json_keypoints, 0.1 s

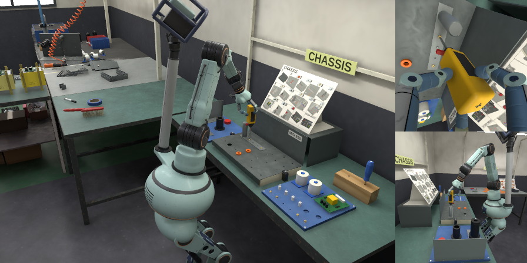R 441 226 218, 45 -13 -88, 87 -15 47, 39, tips 0 -22 145, 26 16 144, -25 16 145. Base. Camera -599 -1187 961, 40 80 -45, 90 -44 0
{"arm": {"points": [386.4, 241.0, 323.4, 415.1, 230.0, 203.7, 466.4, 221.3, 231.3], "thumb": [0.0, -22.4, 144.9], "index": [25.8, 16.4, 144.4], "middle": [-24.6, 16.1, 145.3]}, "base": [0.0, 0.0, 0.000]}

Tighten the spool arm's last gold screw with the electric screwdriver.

{"arm": {"points": [387.1, 241.0, 323.4, 421.0, 227.8, 206.9, 459.4, 221.5, 227.0], "thumb": [0.5, 3.2, 131.2], "index": [-23.1, -6.2, 103.9], "middle": [25.9, -4.7, 99.5]}, "base": [-0.1, 0.0, 0.000]}
